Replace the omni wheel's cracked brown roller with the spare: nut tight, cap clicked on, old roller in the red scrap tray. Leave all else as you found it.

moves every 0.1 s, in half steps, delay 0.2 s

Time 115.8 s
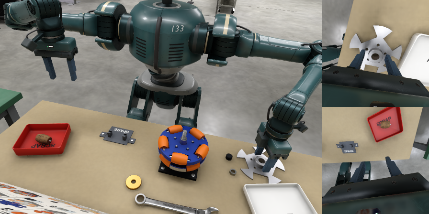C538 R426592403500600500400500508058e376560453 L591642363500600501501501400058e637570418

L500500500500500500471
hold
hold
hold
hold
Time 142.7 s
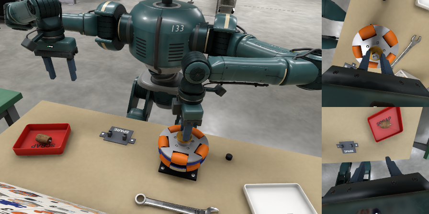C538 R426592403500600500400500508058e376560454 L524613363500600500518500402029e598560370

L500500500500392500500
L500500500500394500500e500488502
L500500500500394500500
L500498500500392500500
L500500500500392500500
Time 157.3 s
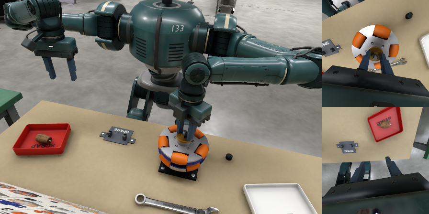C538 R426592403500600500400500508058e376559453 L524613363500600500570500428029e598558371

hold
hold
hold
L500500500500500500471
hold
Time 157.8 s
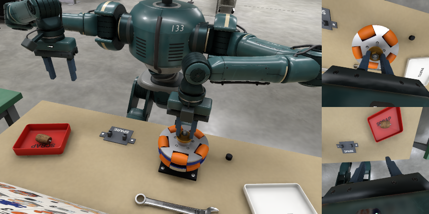C538 R426592403500600500400500508058e376559454 L524613363500600500597500475029e598558371

hold
hold
hold
hold
L500500500500522500500
L500500500500560500500
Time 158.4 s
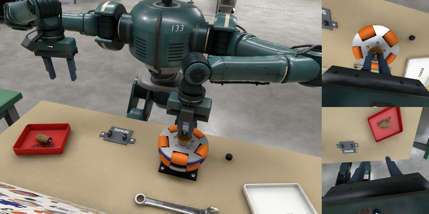C538 R426592403500600500400500508058e376559454 L524613363500600500597500475018e598558371

L500500500500588500500
L500500500500596500500e500500500
L500500500500596500500
L500500500500596500500
L500500500500598500500
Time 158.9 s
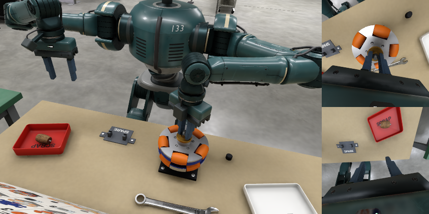C538 R426592403500600500400500508058e376560454 L524613363500600500561500421018e598559371

L500502500500598500500
L500502500500596500500e502502500
L500502500500596502500
L500502500500596502500
L500502500500596500500
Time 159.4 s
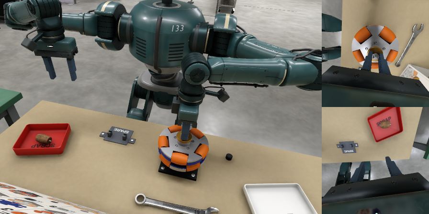C538 R426592403500600500400500508058e376559453 L524613363500600500475500403018e598560370

L500502500500598500500
L500502500500598500500e500500500
L500502500500588500500
L500502502500570500500
L500502502500560500500
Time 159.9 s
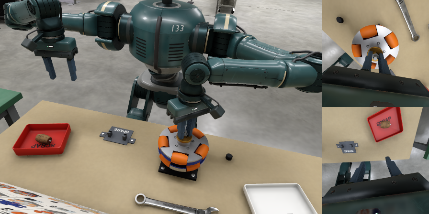C538 R426592403500600500400500508058e376560454 L524613363500600500408500460018e598562370

L500502502500558500500
L500502502500546500500
L500502500500524500500
hold
hold
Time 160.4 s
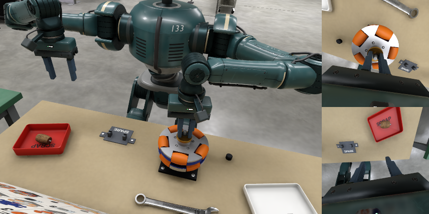C538 R426592403500600500400500508058e376560453 L524613363500600500400500504018e598563370

L500502500500504500514
hold
hold
hold
hold
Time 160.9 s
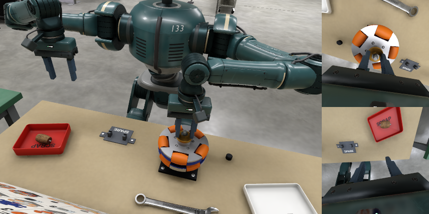C538 R426592403500600500400500508058e376560453 L524614363500600500400500508032e598563370

hold
L500484500
L502466500500498500504
L508448501500486500500
L516438502500474500500
L537452504500466500500
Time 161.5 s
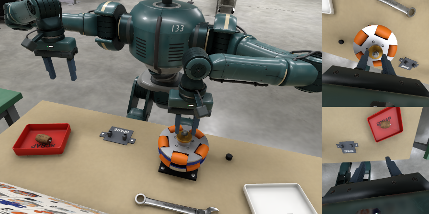C538 R426592403500600500400500508058e376560453 L524610363500600500400500508036e598561370

L557476506500464500500e550488533
L573504508500464500500e567502545
L580526509500462500500e572516552
L580542509502462500500
L575550508502464500500
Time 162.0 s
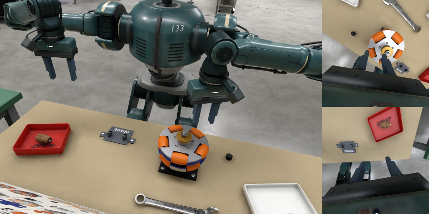C538 R426592403501600500400501508058e376560454 L538602365499600499403499475036e609558377

L569556506500464498500
L565562507500464498500
L561568507500464500500
L555570506500464500500
L541568506500462500500
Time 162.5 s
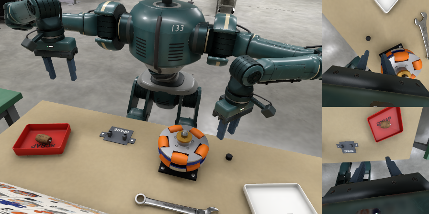C538 R426592403501600500400501508058e376559454 L557617367500600500418500443036e625565393

L529562505500464500500
L516546502500470500500
L506530499500476500500
L500514500
hold
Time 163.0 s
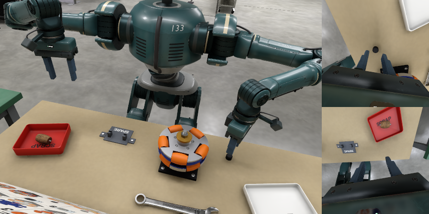C538 R426592403500600500400500508058e376559454 L566633368499600500440500420036e632570403

L500500500500500500500
hold
L500502500
L500510500
L500522500
L500534500
L500538500
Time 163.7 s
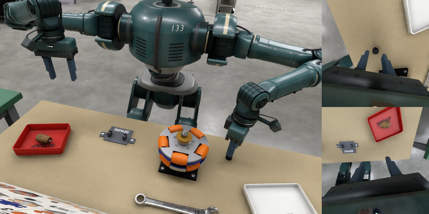C538 R426592403500600500400500508058e376559454 L566635368499600500443500418036e631570403

L500532500
L500522500
L500510500
hold
hold
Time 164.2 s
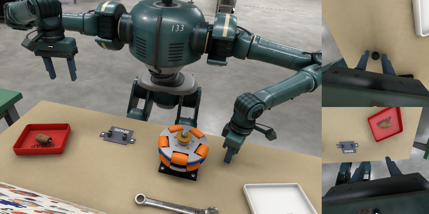C538 R426592403500600500400500508058e376559454 L566643368500600500443500418036e631572402

L500500500500500500464
hold
hold
hold
hold
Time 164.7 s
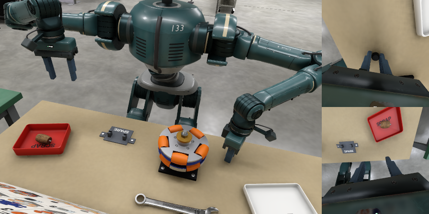C538 R426592403500600500400500508058e376559454 L566644368500600500443500418023e631572402

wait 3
L500484500
L498466500
L494440499500494500500
L486418498500488498500
Re500502500 L470412497500484498500e485478472
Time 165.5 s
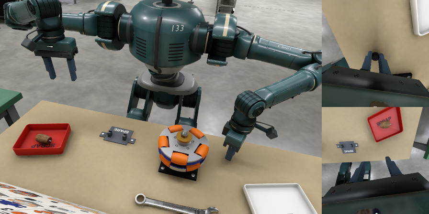C538 R426592403500600500400500508058e376559454 L566640368499600500443500418020e631572403

L449416496500484500500e468474451
L433424491502482500500
L424434490502482500500
L417442491500482500500
L411450492500482500500
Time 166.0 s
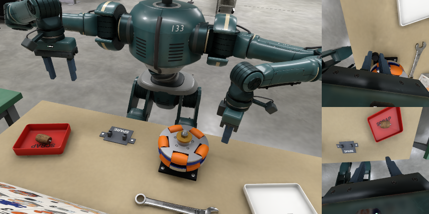C538 R426592403500600500400500508058e376560453 L555618367500600500455500411020e625566393

L410458490500482502500
L416466489500482502500e424472448
L435478493500484500500e442472464
L455486495498484500500e459480478
L473492497500482502500e477492489
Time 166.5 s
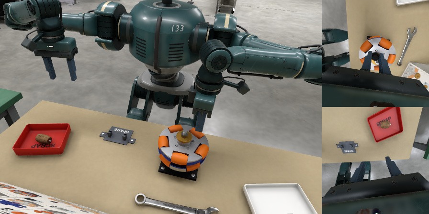C538 R426592403500600500400500508058e376560453 L532605364500600501471501404020e605559375

L484496498500482502500
L490498499500482500500
L494498499500484500500
L498500500500490500500
hold
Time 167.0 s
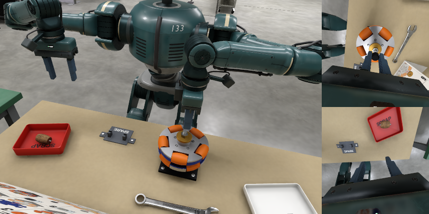C538 R426592403500600500400500508058e376560453 L524602363500600500487500401020e598556371

hold
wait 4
L500506500
L500514500
L500524500
L500528500
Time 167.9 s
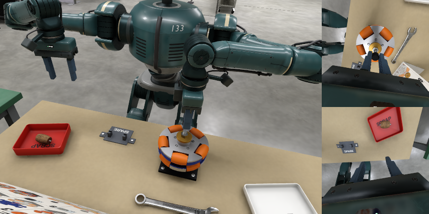C538 R426592403500600500400500508058e376560454 L524603363500600500492500400020e598556371

L500524500
L500518500
L500514500
L500516500
L500514500
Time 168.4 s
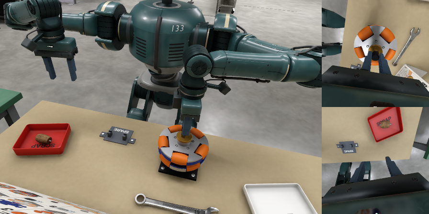C538 R426592403500600500400500508058e376560453 L524609363500600500492500400020e598559371

L500516500
hold
hold
L500510500
L500506500
L500500500
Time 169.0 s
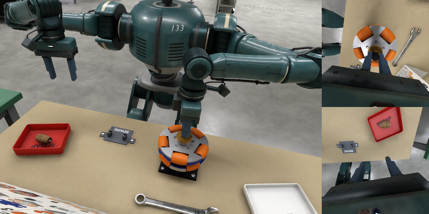C538 R426592403500600500400500508058e376559454 L524610363499600500492500400020e598559371

L500496500
hold
hold
L500496500500500500516
hold
hold
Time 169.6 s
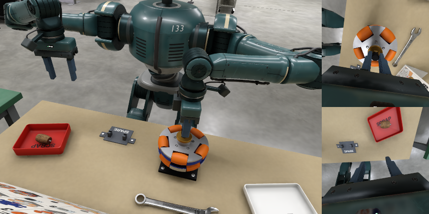C538 R426592402500600500400500508058e376560453 L524610363500600500492500400021e598559371

hold
hold
hold
L500488502
L500474502
L503456508
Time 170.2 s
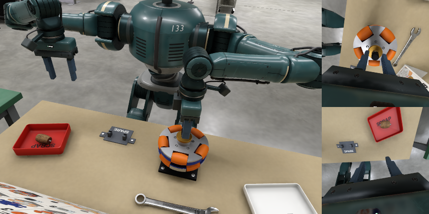C538 R426592403500600500400500508058e376560453 L524610363500600500492500400036e598559371

L506444519
L508438533
L511438543
L510452539500500498500e505466511
L507468529e503476508
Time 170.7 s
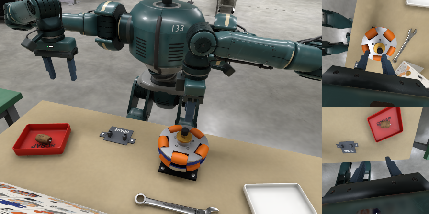C538 R426592403500600500400500508058e376560453 L526596369499600500492500400036e599554372

L504484516
hold
hold
L500500500
hold
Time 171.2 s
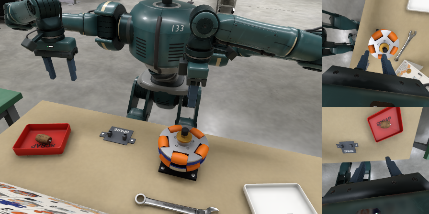C538 R426592403500600500400500508058e376560453 L527590374500600500492500400036e600549374

hold
hold
hold
hold
hold
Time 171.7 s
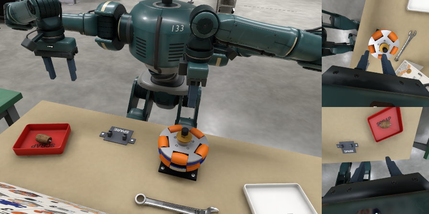C538 R426592403500600500400500508058e376560453 L527590374500600500492500400036e600549374

done
